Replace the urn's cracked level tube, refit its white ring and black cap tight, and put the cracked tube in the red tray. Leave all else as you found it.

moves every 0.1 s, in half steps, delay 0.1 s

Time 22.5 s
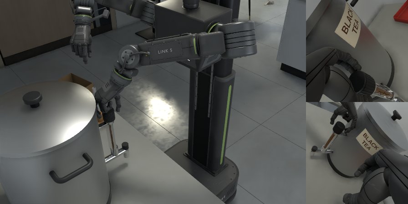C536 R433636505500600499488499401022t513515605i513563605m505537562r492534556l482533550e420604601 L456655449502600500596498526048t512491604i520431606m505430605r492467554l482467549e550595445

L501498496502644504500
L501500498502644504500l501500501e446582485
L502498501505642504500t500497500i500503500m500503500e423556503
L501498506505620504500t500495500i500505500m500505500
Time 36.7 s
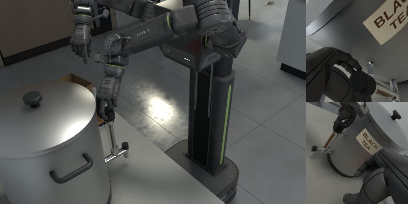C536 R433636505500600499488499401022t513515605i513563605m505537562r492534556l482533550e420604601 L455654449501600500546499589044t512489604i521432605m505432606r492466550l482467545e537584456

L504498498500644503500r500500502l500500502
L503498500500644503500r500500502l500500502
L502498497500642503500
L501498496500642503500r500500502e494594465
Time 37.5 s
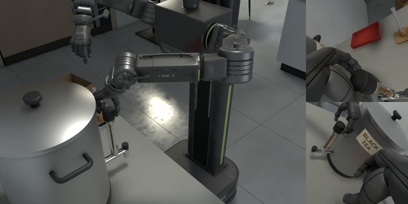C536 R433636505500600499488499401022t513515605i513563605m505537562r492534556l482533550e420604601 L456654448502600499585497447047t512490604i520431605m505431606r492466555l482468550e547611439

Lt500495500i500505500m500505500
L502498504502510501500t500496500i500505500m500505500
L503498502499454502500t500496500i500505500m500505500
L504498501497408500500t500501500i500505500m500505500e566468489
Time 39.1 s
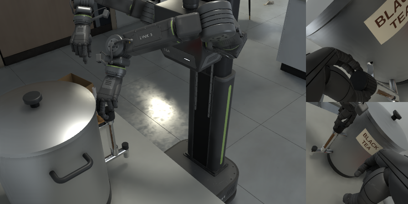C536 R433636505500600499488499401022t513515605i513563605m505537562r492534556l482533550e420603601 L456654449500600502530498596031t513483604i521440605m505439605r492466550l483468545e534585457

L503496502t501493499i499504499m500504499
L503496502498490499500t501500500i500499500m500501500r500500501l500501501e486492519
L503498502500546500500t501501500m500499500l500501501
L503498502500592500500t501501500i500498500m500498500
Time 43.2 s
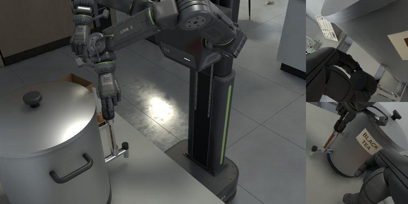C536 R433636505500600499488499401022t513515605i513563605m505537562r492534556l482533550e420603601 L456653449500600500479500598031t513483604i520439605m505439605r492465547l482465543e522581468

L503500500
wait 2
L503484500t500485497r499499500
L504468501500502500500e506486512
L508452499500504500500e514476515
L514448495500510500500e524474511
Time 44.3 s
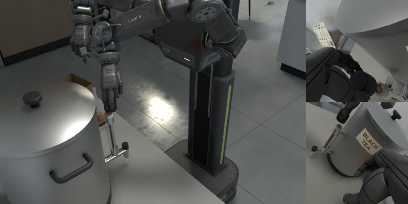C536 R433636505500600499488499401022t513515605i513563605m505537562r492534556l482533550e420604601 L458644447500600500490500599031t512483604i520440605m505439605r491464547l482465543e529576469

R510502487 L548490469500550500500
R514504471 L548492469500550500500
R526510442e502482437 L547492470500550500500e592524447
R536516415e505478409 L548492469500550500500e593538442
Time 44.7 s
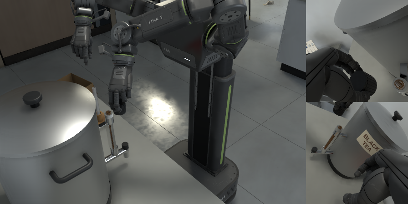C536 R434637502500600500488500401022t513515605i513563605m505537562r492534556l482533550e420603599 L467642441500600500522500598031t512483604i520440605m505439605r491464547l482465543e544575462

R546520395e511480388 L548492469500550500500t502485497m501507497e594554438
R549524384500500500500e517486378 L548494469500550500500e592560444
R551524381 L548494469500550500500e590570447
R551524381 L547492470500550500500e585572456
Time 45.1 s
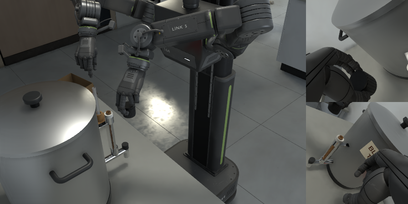C536 R441640485500600500488501401022t513515605i513563605m505537562r492534556l482533550e422600583 L475641435500600500549500587031t512483604i520440605m505439604r491464547l482465543e560583452

R551522381 L547492470500550500500e580576463
R551524381 L547490470500550500500e574572471
R549524384 L547492470500550500500
R547522390 L547490470500550500500
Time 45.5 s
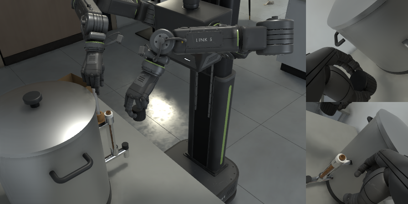C536 R449644464500600501488501401022t513515605i513563605m505537562r492534556l482533550e428600562 L482640430500600500572500569031t512483604i520440605m506439604r491464547l482465543e574595445

R537516413 L546492472500550500500
R528512439 L546490472500550500500
R515506466 L543490472500550500500
L543490472498550499500
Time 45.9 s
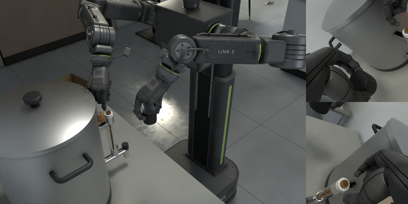C536 R455647450500600501488501401022t513515605i513563605m505537562r492534556l482533550e435603546 L490639424500600500589500545031t512483604i520440605m506439604r491464547l482465543e584604444

L545492474498550499500m500507498
L546492472500550500500
L546492472500550500500
L546492472500550500500
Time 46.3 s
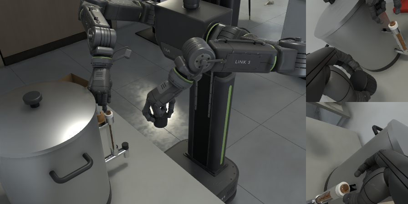C536 R456648449500600500488500401022t513515605i513563605m505537562r492534556l482533550e437604545 L498638419500600500598500518031t512483604i520440605m506439604r491464547l482465543e590609444

L542492474499548502500e503506500
L536492479499542502500e497494500
L522494487e496494499
L512496494498514499500
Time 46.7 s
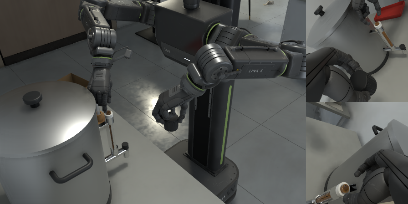C536 R456648448500600500488500401022t513515605i513563605m505537562r492534556l482533550e437604545 L504637415499600500600501492031t512483604i520440605m506439604r491464547l482465543e591611444

hold
hold
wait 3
L501498506
R499498504 L498496506
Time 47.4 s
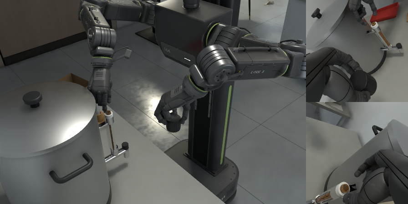C536 R456648448500600500488500401022t513515605i513563605m505537562r492534556l482533550e437603545 L505636414500600500599500488031t512483604i520440605m506439604r491464547l482465543e591611444

L498496506
L498496506
hold
hold
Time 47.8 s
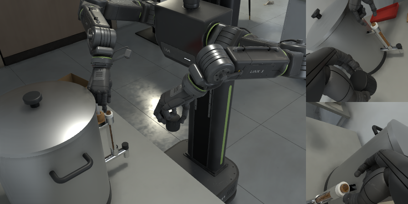C536 R455648449500600500488500401022t513515605i513563605m505537562r492534556l482533550e436603545 L505636414500600500599500488031t512483604i520440605m506439604r491464547l482465543e591611444

hold
R501508506
R501518506
R501528506
R500532503 Lt503484497
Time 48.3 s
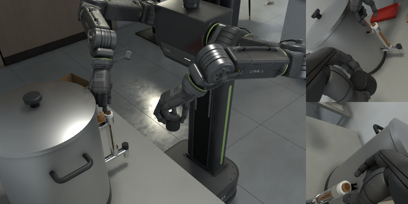C536 R456649449500600500488500401022t513515605i513563605m505537562r492534556l482533550e436604545 L505636414500600500599500488031t512483604i520440605m506439604r491464547l482465543e591611444

R500534503
R502530504e501508496
R501520506
hold
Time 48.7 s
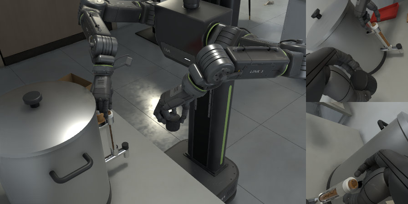C536 R456655449500600500488500401022t513515605i513563605m505537562r492534556l482533550e435606544 L505636414500600500599500488031t514483604i520440605m506439604r491464547l482465543e591611444

hold
Rt500504500i500497500
Rt500506500i500495500 Lt500485496
Ri500495500
R500500503t500505500i500494500
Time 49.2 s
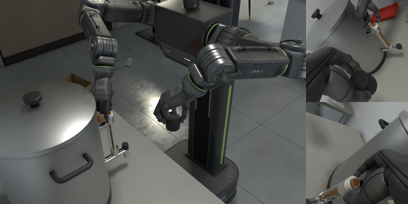C536 R456656449500600500488500401018t513518605i513561605m505537562r492534556l482533550e436606545 L505636414500600500599500488031t514483604i520440605m506439604r491464547l482465543e591611444

Rt500504500i500494500
Rt500504500i500499500
Rt500500499i500497500
Rt500506498i501491498m500500499r500500499l500500499
Rt501512497i502485496m500500497r500500497l500500498
Rt502516496i503481494l501500498
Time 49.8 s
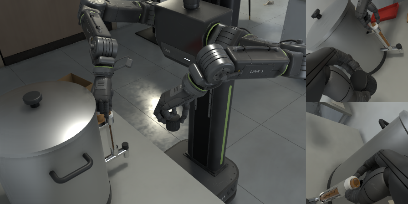C536 R456656449500600500488500401011t513523604i513557606m505537562r492534555l482533550e436606545 L505636414500600500599500488031t513483604i520440605m506439604r491464547l482465543e591611444

Rm500500497l501500498
R500496503t501516495m500500497r500500498l501501498
R500492503r500500498
R502482504m500500497r500500498l500500498
R501468506r500500498l500500498
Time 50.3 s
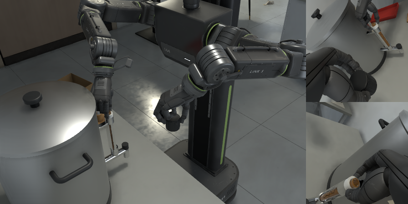C536 R455656449500600500488500401010t513523604i513556606m505537557r492534552l483534547e436606544 L505636414500600500599500488031t513483604i520440605m506439604r491464547l482465543e591611444

R499456512500500500500
R494452521t502516495m500500498r500500498l500500498
R483468552
R472488584
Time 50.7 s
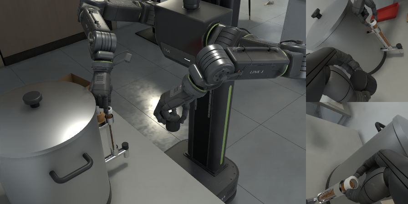C536 R455651449500600500488500401010t513524604i514556606m505537555r492534550l482534545e436604546 L505636414500600500599500488031t513483604i520440605m506439604r491464547l482465543e591611444

R463512607m500501499r500501499l500501499e446492592
R457526618e445500604
R459544619503504500500e451506603
R463562612503508500500
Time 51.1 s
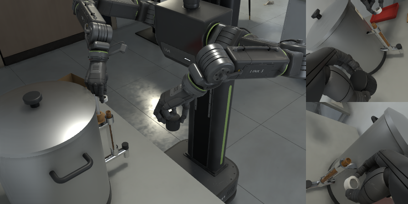C536 R450650465500600499488499401011t513524604i514556606m505537553r492534548l482534543e427602560 L505636414500600500599500488031t513483604i520440605m506439604r491464547l482465543e591611444

R472588591503516500500m500500499r500501499l500501499
R481608566501520498500
R488624539500524500500
R496630519500526500500e489558482
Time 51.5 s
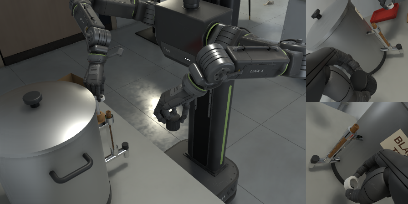C536 R444663480500600500481500402011t513524604i514556606m505538553r492535547l482535543e421606573 L505636414500600500599500488031t513483604i520440605m506439604r491464547l482465543e591611444

R498634509500528500500e493566470
R501634506500528500500e498576459
R502634504500528500500e500586460
R502632504500526500500e504590461
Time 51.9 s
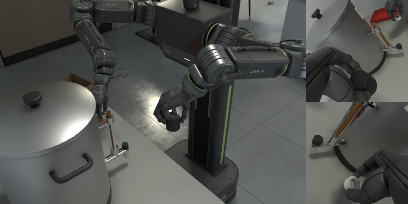C536 R443686482500600500466500406011t513524604i514556606m505538552r492535547l481535542e419617569 L505636414500600500599500488031t513483604i520440605m506439604r491464547l482465543e591611444

R502628504500526500500t503516495r499501500e509588464 Le496498499
R500616503499524502500e511580468
R502592504499518502500
R502564504499512502500
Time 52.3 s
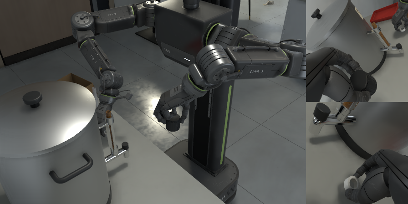C536 R443707482500600501452501412011t514524604i514556606m505538552r491536547l481535542e420631563 L505636414500600500599500488031t513483604i520440605m506439604r491464547l482465543e591611444

R502544504
R500530503
R500518503
hold
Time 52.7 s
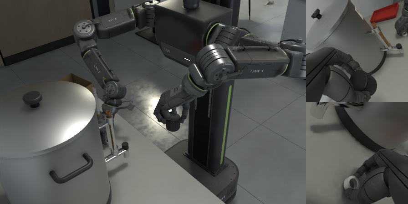C536 R444717483500600500447500415011t514524604i514556606m505538552r491536547l481535542e421638561 L505636414500600500599500488031t513483604i520440605m506439604r491464547l482465543e591611444

hold
hold
hold
Rt501508498i501491498
R499496502t500501500i500499500
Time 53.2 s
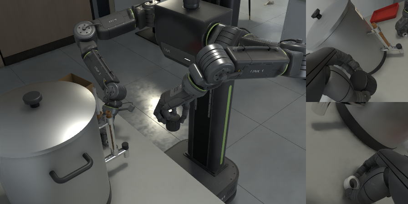C536 R444718483500600500447500415011t514524604i514556606m505538552r491536547l481535542e422639561 L505636414500600500599500488031t513483604i520440605m506439604r491464547l482465543e591611444

Rt500499500i500501500
Rt500498500i500502500
R500496503t500498500i500502500
R500492503t500498500i500502500
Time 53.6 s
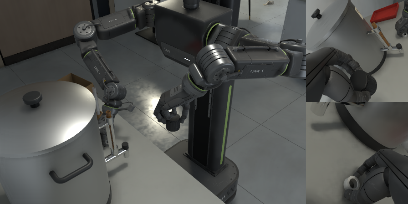C536 R444718482500600500447500415014t514522605i513558606m505538552r491536547l481535542e422639561 L505636414500600500599500488031t513483604i520440605m506439604r491464547l482465543e591611444

R500480503t499493500i500506500m500499504r500498502l500499503
R502462501m500499505r500499502
R504436495500494500500m500500505r500498505l501498505e495456504
R506410489500490500500i499501499m500500505r500500504l500499502e496438502 Le496498499
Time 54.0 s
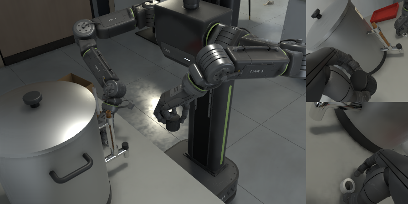C536 R444714482500600500447500415022t513515605i513564606m505537556r491535549l481534545e421637562 L505636414500600500599500488031t513483604i520440605m506439604r491464547l482465543e591611444

R508388479500482500500m500500505r500500503l501498503e498422503
R510374473500478500500t499504500i499495499m500500504r500500504l501499503e504418498
R514368468500476500500t500504500i500496500l501500503e506414502
R515366466500474500500t500509499i501492499m500500499r500500501l500501500e511418498
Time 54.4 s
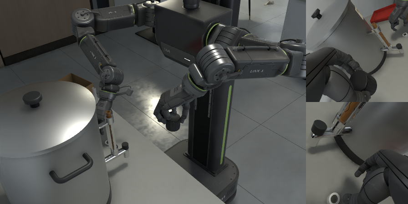C536 R445696478500600500456500410021t513516604i512562605m505537562r491534554l482532549e421626562 L505636414500600500599500488031t513483604i520440605m506439604r491464547l482465543e591611444

R514366465500474500500t500503500i500498500m500500501r500500501l500500501e514426498
R514364465498474499500t500505499i500495499m500500501r501500500l501500500e516432499
R512364467498474499500t500499501i500501501l500500501e518440496
R515366466498474499500t500499500e520444493
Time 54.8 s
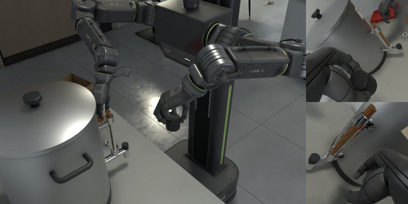C536 R447673472500600500470500405013t513522604i513557605m505537562r492534555l482533550e423613562 L505636414500600500599500488031t513483604i520440605m506439604r491464547l482465543e591611444

R518372456500474500500
R522382444500476500500t500499500
R530410423500482500500
R535442409498488499500
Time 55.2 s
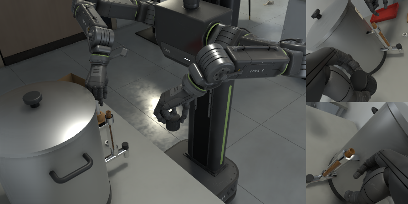C536 R450654465500600500482500402015t513520604i513559606m505537562r492534555l482533550e427604559 L505636414500600500599500488031t513483604i520440605m506439604r491464547l482465543e591611444

R533472415
R525492436498496499500
R515498464e528504463
hold
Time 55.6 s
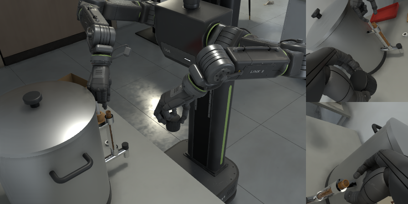C536 R455647450500600501488501401016t513520604i513559606m505537562r492534555l482533550e435604547 L505636414500600500599500488031t513483604i520440605m506439604r491464547l482465543e591611444

hold
hold
hold
hold
R499508502
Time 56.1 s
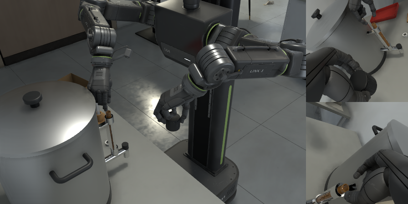C536 R456647449500600500488500401016t513520604i513559606m505537562r492534555l482533550e436604545 L505636414500600500599500488031t513483604i520440605m506439604r491464547l482465543e591611444

R499518502 Lt501485497m499506499
R498528503
R499532504
R499532504
